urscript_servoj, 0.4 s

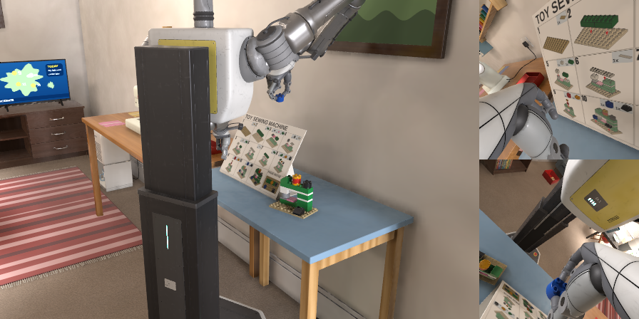R joints 124 61 -134 128 -31 40 55, 380 -110 400, 25 13 -96, -89 42 -18, 13, tips 16 30 122, 18 71 123, 7 48 67, -12 47 60. L joints 51 44 -107 134 12 -105 142, 412 159 113, 0 0 -100, -87 -50 0, 29, tips 15 -19 122, 17 -81 123, 7 -47 80, -11 -44 71. Torso joints 818. Base. Camera -1109 -825 687, 82 49 -31, 51 -86 -1
servoj([2.1699, 1.0632, -2.3445, 2.2369, -0.5376, 0.6989, 0.9684]) # right
rq_move(222) # right
set_thumb([0.016, 0.030, 0.122]) # right
set_index([0.018, 0.071, 0.123]) # right
set_middle([0.007, 0.048, 0.067]) # right
set_ring([-0.012, 0.047, 0.060]) # right
servoj([0.8868, 0.7672, -1.8698, 2.3329, 0.2104, -1.8373, 2.4868]) # left
rq_move(185) # left
set_thumb([0.015, -0.019, 0.122]) # left
set_index([0.017, -0.081, 0.123]) # left
set_middle([0.007, -0.047, 0.080]) # left
set_ring([-0.011, -0.044, 0.071]) # left
set_torso([0.818])
set_base([0.000, 0.000, 0.0000])

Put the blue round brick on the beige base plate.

servoj([2.0651, 1.0847, -2.2047, 2.3643, -0.8543, 0.8426, 1.0720]) # right
rq_move(254) # right
set_thumb([0.018, 0.052, 0.114]) # right
set_index([0.022, 0.050, 0.113]) # right
set_middle([0.007, 0.048, 0.068]) # right
set_ring([-0.011, 0.046, 0.061]) # right
servoj([0.8869, 0.7668, -1.8697, 2.3314, 0.2109, -1.8366, 2.4865]) # left
rq_move(186) # left
set_index([0.017, -0.082, 0.123]) # left
set_base([0.000, 0.000, 0.0003])
